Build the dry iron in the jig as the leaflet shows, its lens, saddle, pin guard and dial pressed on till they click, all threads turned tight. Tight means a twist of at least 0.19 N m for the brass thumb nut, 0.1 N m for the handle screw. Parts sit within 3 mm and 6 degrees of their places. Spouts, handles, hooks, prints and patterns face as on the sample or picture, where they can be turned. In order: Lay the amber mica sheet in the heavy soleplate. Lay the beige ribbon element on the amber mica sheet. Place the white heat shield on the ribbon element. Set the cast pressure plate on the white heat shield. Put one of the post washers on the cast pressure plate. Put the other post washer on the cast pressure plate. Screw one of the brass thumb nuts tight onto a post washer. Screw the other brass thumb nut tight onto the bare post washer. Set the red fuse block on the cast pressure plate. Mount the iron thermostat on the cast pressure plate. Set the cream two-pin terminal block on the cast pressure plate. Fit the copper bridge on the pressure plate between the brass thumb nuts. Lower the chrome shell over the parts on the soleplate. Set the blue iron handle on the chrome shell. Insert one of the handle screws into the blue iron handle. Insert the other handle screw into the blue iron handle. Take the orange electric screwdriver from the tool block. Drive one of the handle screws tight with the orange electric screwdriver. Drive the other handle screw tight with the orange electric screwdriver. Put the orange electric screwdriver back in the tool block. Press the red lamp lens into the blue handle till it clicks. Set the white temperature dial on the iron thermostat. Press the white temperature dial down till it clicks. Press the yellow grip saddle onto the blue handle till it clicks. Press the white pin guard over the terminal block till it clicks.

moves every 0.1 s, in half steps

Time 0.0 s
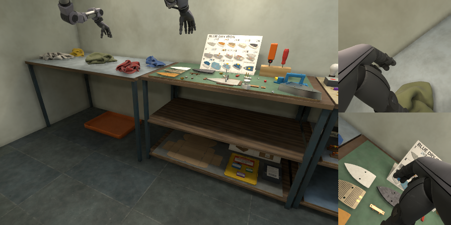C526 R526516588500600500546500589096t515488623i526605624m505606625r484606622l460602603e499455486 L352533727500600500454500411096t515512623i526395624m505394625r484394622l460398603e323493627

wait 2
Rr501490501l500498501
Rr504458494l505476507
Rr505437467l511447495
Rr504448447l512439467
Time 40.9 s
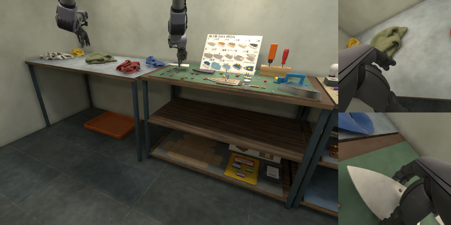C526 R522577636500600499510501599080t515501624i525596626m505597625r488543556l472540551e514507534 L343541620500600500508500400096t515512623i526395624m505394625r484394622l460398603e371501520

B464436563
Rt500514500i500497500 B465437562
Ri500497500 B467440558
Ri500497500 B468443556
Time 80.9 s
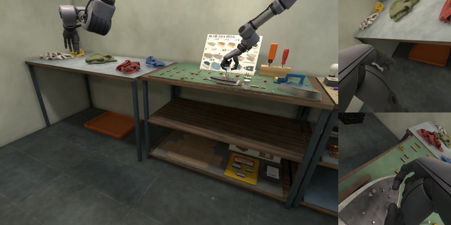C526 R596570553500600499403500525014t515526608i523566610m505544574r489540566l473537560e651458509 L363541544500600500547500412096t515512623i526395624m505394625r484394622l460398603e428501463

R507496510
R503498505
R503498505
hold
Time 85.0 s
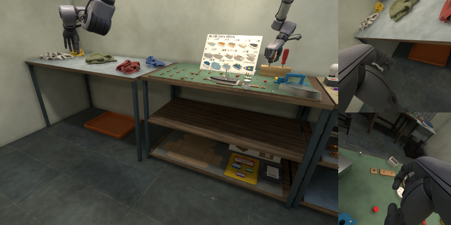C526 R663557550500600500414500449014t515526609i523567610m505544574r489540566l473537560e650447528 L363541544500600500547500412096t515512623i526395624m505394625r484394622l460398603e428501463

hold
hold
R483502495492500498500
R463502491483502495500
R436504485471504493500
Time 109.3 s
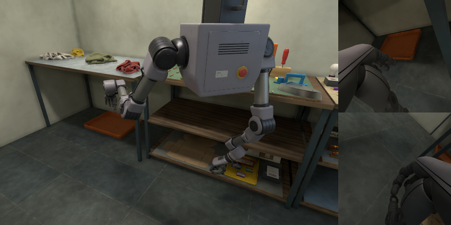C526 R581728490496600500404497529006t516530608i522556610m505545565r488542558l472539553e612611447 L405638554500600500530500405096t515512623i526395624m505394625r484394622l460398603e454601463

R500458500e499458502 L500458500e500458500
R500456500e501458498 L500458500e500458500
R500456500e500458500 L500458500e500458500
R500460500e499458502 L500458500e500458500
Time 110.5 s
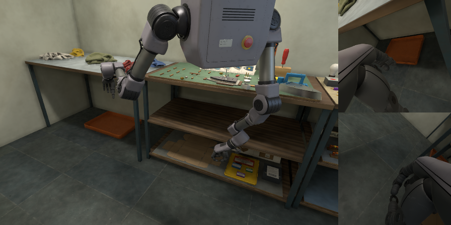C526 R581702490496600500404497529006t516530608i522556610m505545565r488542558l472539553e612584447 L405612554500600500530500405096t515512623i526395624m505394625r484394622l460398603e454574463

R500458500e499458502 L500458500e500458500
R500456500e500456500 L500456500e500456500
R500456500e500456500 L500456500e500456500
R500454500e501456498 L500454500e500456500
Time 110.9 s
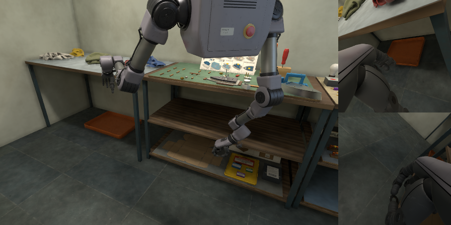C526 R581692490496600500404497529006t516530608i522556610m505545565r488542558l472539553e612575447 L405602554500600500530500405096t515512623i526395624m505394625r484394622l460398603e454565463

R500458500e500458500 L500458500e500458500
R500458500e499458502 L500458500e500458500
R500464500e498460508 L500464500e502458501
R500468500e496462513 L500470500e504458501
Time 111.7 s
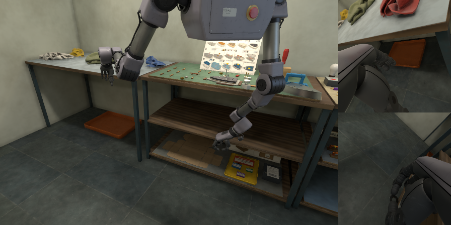C526 R581681490496600500404497529006t516530608i522556610m505545565r488542558l472539553e612562450 L405591554500600500530500405096t515512623i526395624m505394625r484394622l460398603e455551463

hold
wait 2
R500496500 L500496500
R500486500e501488498 L500486500e500488500
R500476500e500474500 L500476500e500474500
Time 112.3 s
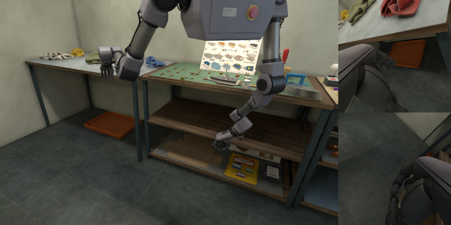C526 R581680490496600500404497529006t516530608i522556610m505545565r488542558l472539553e612561449 L405590554500600500530500405096t515512623i526395624m505394625r484394622l460398603e455550463

R500464500e499464502 L500464500e500462500
R499456502e501458498 L500456500e500458500
R500446500e501452488 L500446500e498454499
R500448500e501454490 L500450500e498456499
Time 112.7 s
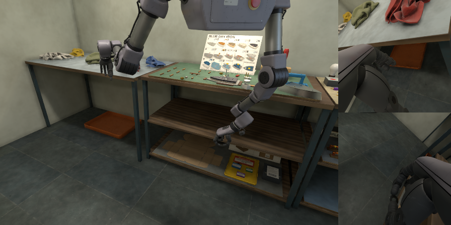C526 R581671490496600500404497529006t516530608i522556610m505545565r488542558l472539553e612552448 L405581554500600500530500405096t515512623i526395624m505394625r484394622l460398603e454542463

R498454499e501456496 L500454500e500456500
R500458500e500458500 L500458500e500458500
R500458500e500458500 L500458500e500458500
R501456498e501456498 L500456500e500456500
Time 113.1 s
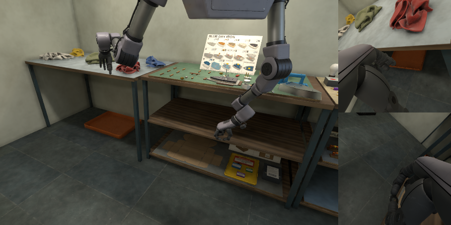C526 R581662490496600500404497529006t516530608i522556610m505545565r488542558l472539553e612543447 L405572554500600500530500405096t515512623i526395624m505394625r484394622l460398603e454533463

R500456500e501456498 L500456500e500458500
R500458500e500458500 L500458500e500456500
R500460500e499458502 L500460500e500458500
R500458500e500458500 L500458500e500458500
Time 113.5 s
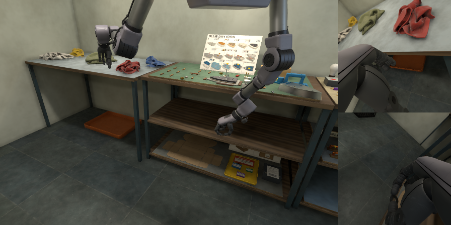C526 R581652490496600500404497529006t516530608i522556610m505545565r488542558l472539553e612534447 L405562554500600500530500405096t515512623i526395624m505394625r484394622l460398603e454524463

R500458500e499458502 L500458500e500458500
R500458500e500458500 L500458500e500458500
R500458500e499458502 L500458500e500456500
R500456500e501456498 L500456500e500456500
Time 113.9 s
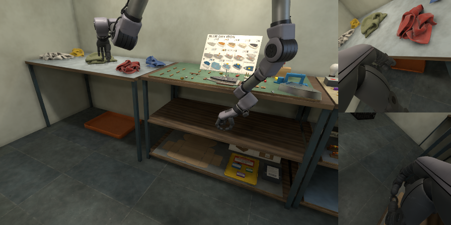C526 R581643490496600500404497529006t516530608i522556610m505545565r488542558l472539553e612525447 L405553554500600500530500405096t515512623i526395624m505394625r484394622l460398603e454515463

R500458500e500458500 L500458500e500458500
R500458500e500458500 L500458500e500458500
R500460500e499458502 L500460500e500458500
R500466500e497462510 L500466500e502460501
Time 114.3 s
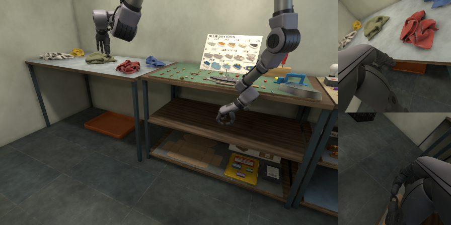C526 R581635490496600500404497529006t516530608i522556610m505545565r488542558l472539553e612516447 L405545554500600500530500405096t515512623i526395624m505394625r484394622l460398603e454506463

R500476500e498468514 L500474500e504464501
R500488500e497482510 Le502480501
L500498500
hold
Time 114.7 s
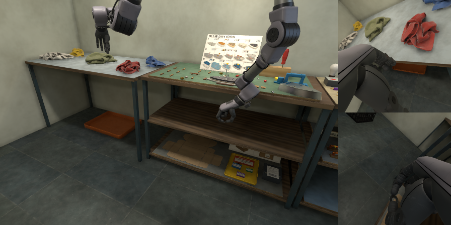C526 R581631490496600500404497529006t516530608i522556610m505545565r488542558l472539553e612512450 L405542554500600500530500405096t515512623i526395624m505394625r484394622l460398603e455501463

hold
hold
R504478499
R509454498
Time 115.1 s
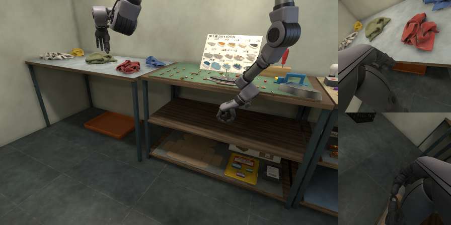C526 R581631490496600500404497529006t516530608i522556610m505545565r488542558l472539553e612511447 L405541554500600500530500405096t515512623i526395624m505394625r484394622l460398603e455501463

R514428494
R516406494
R520392495
R520388495
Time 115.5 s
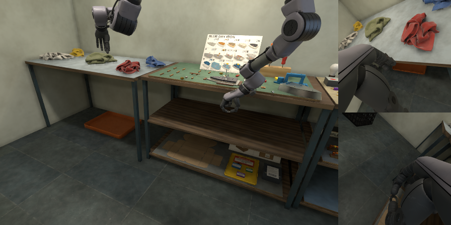C526 R584612489497600499404497529006t516530608i522556610m505545565r488542558l472539553e618504432 L405541554500600500530500405096t515512623i526395624m505394625r484394622l460398603e455501463

R522386496
R521386498
R520392510
R518396524t500505499i499494497
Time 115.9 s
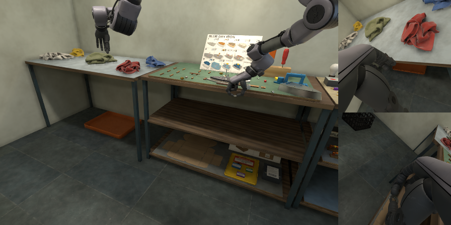C526 R589588489497600500404497529006t516530608i522556610m505545565r488542558l472539553e627494420 L405541554500600500530500405096t515512623i526395624m505394625r484394622l460398603e455501463

R517406549
R514422573
R509444596500502500500
R504466607
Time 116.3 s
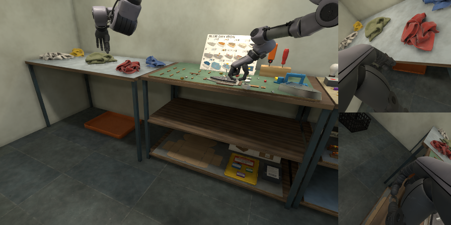C526 R592572502497600500404497529006t515529609i522555610m505545565r488542558l472539553e639493427 L405541554500600500530500405096t515512623i526395624m505394625r484394622l460398603e455501463

R500486613
R500496613
R499500616
R500502613
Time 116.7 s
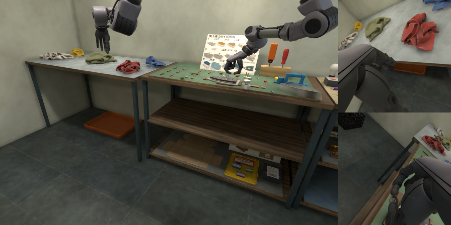C526 R592570523497600499405497530006t515529609i522555610m505545565r488542558l472539553e641502448 L405541554500600500530500405096t515512623i526395624m505394625r484394622l460398603e455501463

R499504602t501506497
R500506594
R500514573 L500500500
R499524552
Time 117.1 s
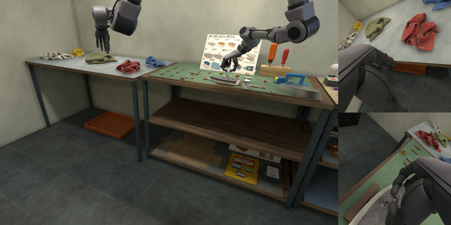C526 R592571546497600499405497530006t515529609i522555610m505545565r488542558l472539553e638507465 L405541554500600500530500405096t515512623i526395624m505394625r484394622l460398603e455501463

R498524527
R499518510
R500512500
hold
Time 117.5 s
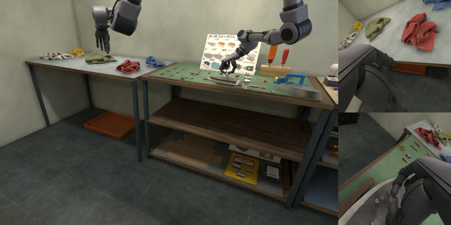C526 R592576549497600499405497530006t515529609i522555610m505545565r488542558l472539553e634509469 L405541554500600500530500405096t515512623i526395624m505394625r484394622l460398603e455501463

R500502500
hold
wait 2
R497500489
R495502480
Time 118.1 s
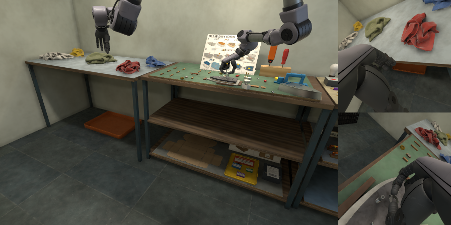C526 R592576549497600500405497530006t515529609i522555610m505545565r488542558l472539553e634509468 L405541554500600500530500405096t515512623i526395624m505394625r484394622l460398603e455501463

R495504476
R495506480
R497506489
R497506495
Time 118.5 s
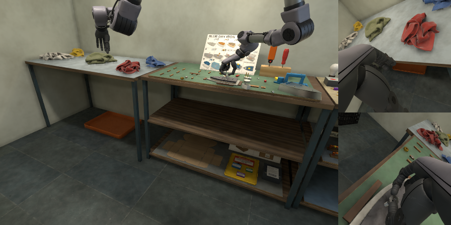C526 R591577545497600500405497530006t515529609i522555610m505545565r488542558l472539553e634509464 L405541554500600500530500405096t515512623i526395624m505394625r484394622l460398603e455501463

hold
R500502500
hold
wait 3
R499500502
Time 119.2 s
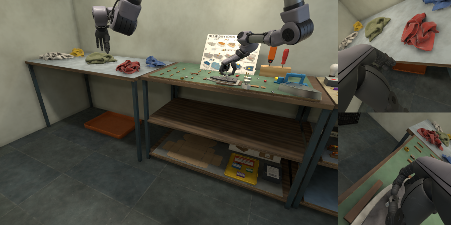C526 R591577545497600500405497530006t515529609i522555610m505545565r488542558l472539553e633509464 L405541554500600500530500405096t515512623i526395624m505394625r484394622l460398603e455501463

R499502502
hold
R500504500
R500504500
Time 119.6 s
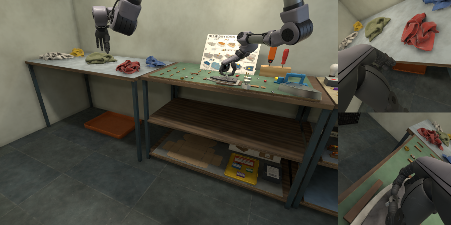C526 R591578545497600500405497530006t515529609i522555610m505545565r488542558l472539553e633509464 L405541554500600500530500405096t515512623i526395624m505394625r484394622l460398603e455501463

R500504500
R500504500
R500504500
hold
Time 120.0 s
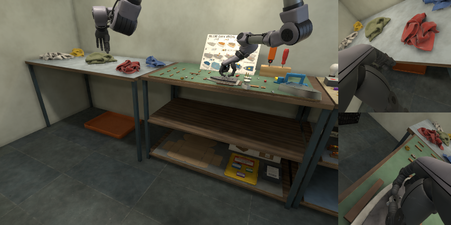C526 R591579545497600499405497530006t515529609i522555610m505545565r488542558l472539553e633509465 L405541554500600500530500405096t515512623i526395624m505394625r484394622l460398603e455501463

Rt502506497i500496497
hold
hold
R500506500
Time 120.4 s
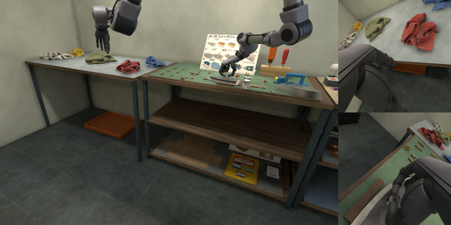C526 R591579545497600500405497530006t516529608i522556610m505545565r488542558l472539553e632509465 L405541554500600500530500405096t515512623i526395624m505394625r484394622l460398603e455501463

R500512500
R498514499
R498514499
R500512500
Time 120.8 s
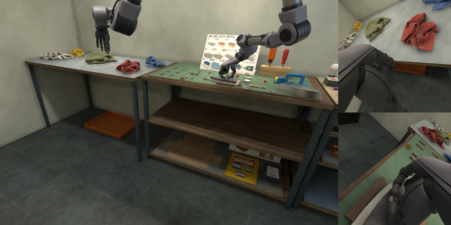C526 R591582545497600500405497530006t516529608i522556610m505545565r488542558l472539553e631510465 L405541554500600500530500405096t515512623i526395624m505394625r484394622l460398603e455501463

R500510500t501504498i500496498
Rt500502500i500499500
Rt500499500i500501500
hold
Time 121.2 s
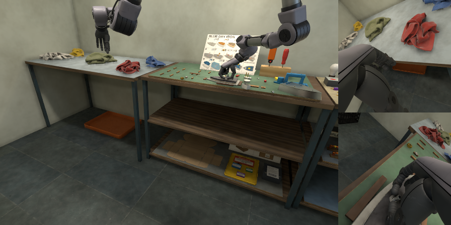C526 R591583545497600500405497530006t516529608i522556610m505545565r488542558l472539553e631510465 L405541554500600500530500405096t515512623i526395624m505394625r484394622l460398603e455501463

Rt500498500i500502500
Rt500498500i500503500m500500501r500500501l500500501
Rt500496500i501508500m500499505r500499504l500499503
Rt500496500i501508499m500500506r500499505l500499505
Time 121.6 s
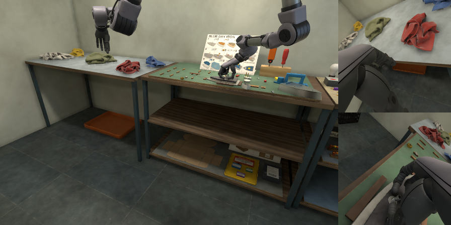C526 R591583545497600500405497530012t516526608i522562610m505544567r488541560l473539554e631510465 L405541554500600500530500405096t515512623i526395624m505394625r484394622l460398603e455501463

Rt500498500m500500506r500499505
R500502500t499500500m500499505r500499504l500499504
R500498500t500502500r500499503
R500484500r500500502
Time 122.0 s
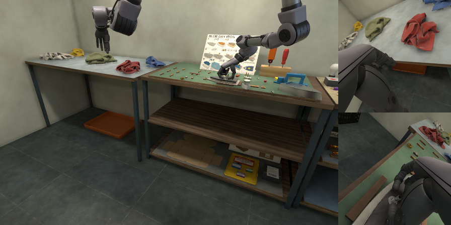C526 R591582545497600500405497530014t515526608i523566609m505543573r489540565l473537559e631510465 L405541554500600500530500405096t515512623i526395624m505394625r484394622l460398603e455501463

R500470500m500500501
R501458498t500501500r500500501
R500452500
R502464501
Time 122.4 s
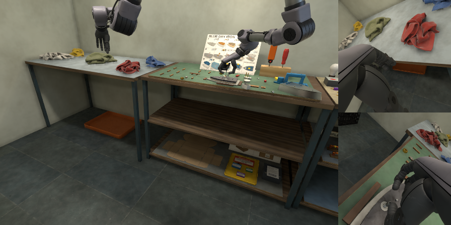C526 R591574545497600500405497530013t516527608i523566609m505543574r489540566l473537559e634509464 L405541554500600500530500405096t515512623i526395624m505394625r484394622l460398603e455501463

R500478500
R498490499
R499494502
hold
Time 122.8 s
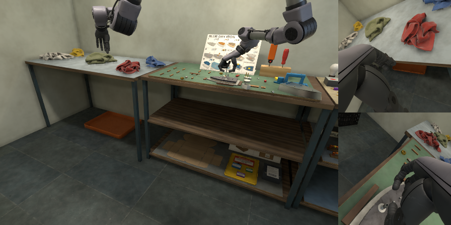C526 R591571545497600500405497530013t516527608i523566609m505543574r489540566l473537559e636508464 L405541554500600500530500405096t515512623i526395624m505394625r484394622l460398603e455501463

hold
hold
B501501501
B508505508
B520513522
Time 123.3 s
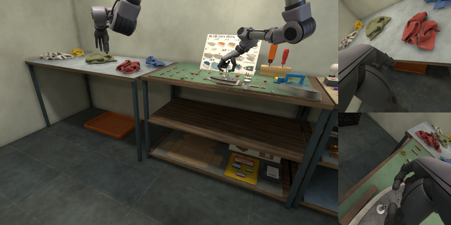C526 R589572546497600499404497528013t516527608i523566609m505543574r489540566l473537559e635508465 L403542553500600500532500405096t515512623i526395624m505394625r484394622l460398603e454501463

B533522536
B541529545
B543530546
B538526541
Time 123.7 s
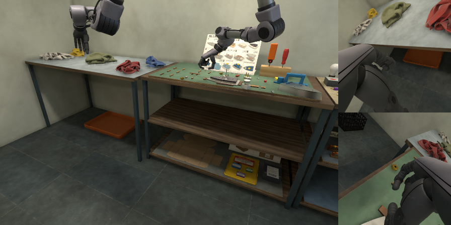C526 R558571563497600499401497516013t516527608i523566609m505543574r489540566l473537559e617508486 L373541546500600500544500410096t515512623i526395624m505394625r484394622l460398603e437501462

B528518530
B513509515
hold
hold
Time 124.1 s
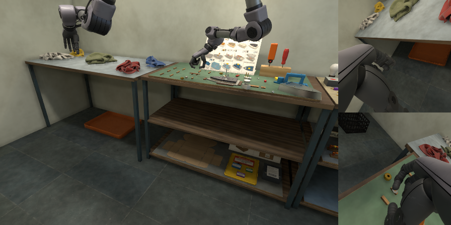C526 R548571567497600499401497512013t516527608i523566609m505543574r489540566l473537559e607508495 L363541542500600500547500412096t515512623i526395624m505394625r484394622l460398603e429501461

hold
hold
hold
hold
